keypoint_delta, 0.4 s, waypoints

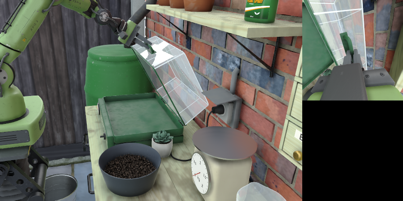R -12 229 1196, 82 53 22, 51 -85 14, 10. Camera 619, 1 38 92, 100 -1 0

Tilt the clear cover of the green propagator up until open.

R586494523520469508506482504
